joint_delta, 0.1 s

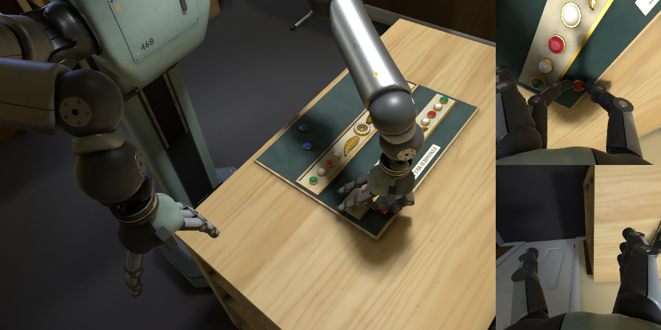R joints -39 135 40 106 -71 30 51, 511 -328 262, 0 0 -100, 0 100 0, 126, tips 0 -75 145, 23 74 147, 0 74 147, -23 74 147. L joints 90 2 -118 44 -70 20 -14, 670 98 32, -1 0 -100, 86 51 0, 18, tips 0 19 145, 23 -99 133, 0 -17 147, -23 -96 134. Torso joints 724. Base. Camera 849 -377 822, -51 36 -78, 71 69 -15

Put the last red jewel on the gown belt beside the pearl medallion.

R501499500502500499501500 L522527517551486487509485t500498500i500499499m500503500r500497497 B500500500
